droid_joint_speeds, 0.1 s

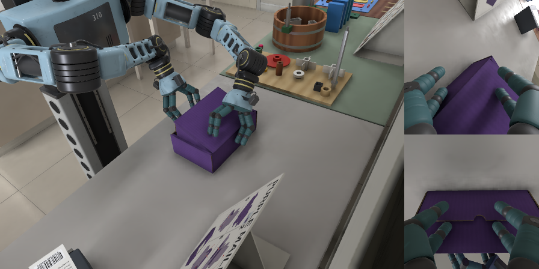R joints 97 -2 -108 108 63 -84 29, 389 78 885, 50 -3 -86, 6 100 0, 66, tips 19 -41 131, 19 41 131, -19 42 131, -19 -41 131. L joints 64 34 -68 76 -76 62 -99, 561 46 888, 5 -71 -70, -62 -57 53, 76, tips 19 46 131, 19 -47 131, -19 -47 131, -19 47 131. Torso joints 662. Base. Camera 917 -492 1486, -47 57 -67, 81 58 -8

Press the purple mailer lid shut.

[0.05, 0.11, 0.19, -0.07, 0.26, -0.02, -0.27, 0.41, 0.000, 0.000, 0.000, 0.000, 0.000, 0.000, 0.000, 0.000, 0.000, 0.000, 0.000, 0.000, -0.04, -0.01, 0.00, -0.02, -0.01, -0.02, -0.17, 0.32, 0.000, 0.000, 0.000, 0.000, 0.000, 0.000, 0.000, 0.000, 0.000, 0.000, 0.000, 0.000, 0.000, 0.000, 0.000, 0.00]
